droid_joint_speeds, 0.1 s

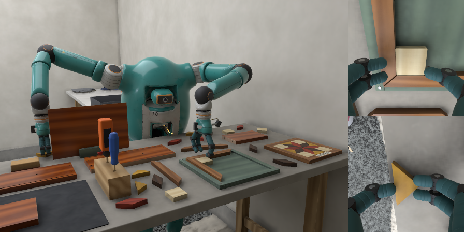R joints 73 123 -98 116 99 -47 -10, 255 -554 12, 0 -1 -100, 97 25 0, 23, tips 0 -22 130, 12 18 131, -12 18 131. L joints 102 43 -86 83 -86 76 73, 539 84 46, 1 -1 -100, 98 21 1, 52, tips 0 35 132, 12 -34 133, -12 -34 133. Torso joints 447. Base. Camera 1554 -280 432, -95 23 -21, 24 97 -1

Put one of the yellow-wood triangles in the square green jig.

[0.00, 0.00, 0.01, 0.01, -0.01, -0.01, 0.01, 0.93, 0.000, 0.048, -0.027, 0.000, -0.034, -0.016, 0.000, -0.034, -0.016, 0.03, 0.29, 0.03, 0.70, -0.18, -0.10, -0.32, 0.59, 0.000, 0.000, 0.000, 0.000, 0.000, 0.000, 0.000, 0.000, 0.000, 0.000, 0.000, 0.000, 0.00]
